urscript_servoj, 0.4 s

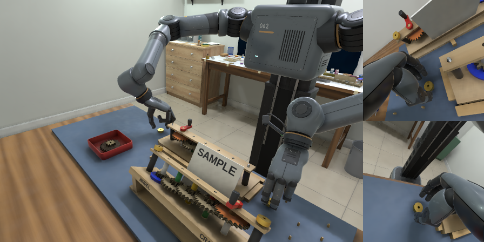R joints 65 62 -81 87 121 -85 -119, 486 -254 847, 0 1 -100, -87 50 0, 38, tips 17 19 124, 26 74 125, 6 74 125, -13 40 67. L joints 58 79 -98 126 18 -60 108, 504 233 848, 0 0 -100, -97 -25 0, 38, tips 17 -20 123, 26 -74 124, 6 -74 125, -13 -40 66. Torso joints 673. Camera 958 362 1260, -62 -64 -45, -73 68 3
servoj([1.1406, 1.0835, -1.4155, 1.5195, 2.1125, -1.4906, -2.0817]) # right
rq_move(154) # right
set_thumb([0.017, 0.019, 0.124]) # right
set_index([0.026, 0.074, 0.125]) # right
set_middle([0.006, 0.074, 0.125]) # right
set_ring([-0.013, 0.040, 0.067]) # right
servoj([1.0150, 1.3703, -1.7033, 2.2055, 0.3082, -1.0394, 1.8859]) # left
rq_move(155) # left
set_thumb([0.017, -0.020, 0.123]) # left
set_index([0.026, -0.074, 0.124]) # left
set_middle([0.006, -0.074, 0.125]) # left
set_ring([-0.013, -0.040, 0.066]) # left
set_torso([0.673])

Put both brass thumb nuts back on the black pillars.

servoj([1.1219, 1.0549, -1.4234, 1.4821, 2.0982, -1.4773, -2.1022]) # right
set_middle([0.006, 0.075, 0.124]) # right
servoj([1.0155, 1.3365, -1.7445, 2.1667, 0.2689, -1.0239, 1.9247]) # left
rq_move(154) # left
set_ring([-0.013, -0.041, 0.067]) # left
